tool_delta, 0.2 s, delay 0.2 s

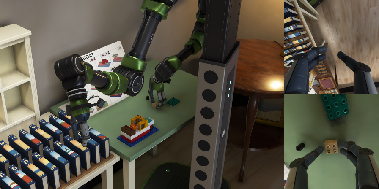R 82 1200 1920, 0 100 0, 58 0 -81, 41, tips 0 -30 145, 12 29 147, -12 28 147. L -190 840 1122, 0 100 0, 42 0 -91, 28, tips 0 23 145, 12 -22 147, -12 -21 146. Base. Camera 1967, 0 51 86, 100 -1 0

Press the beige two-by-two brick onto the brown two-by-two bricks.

R501500503500500500495t500504500i500496500m500495500 L500500500500500500501t500500500i500500500m500500500 B500500500
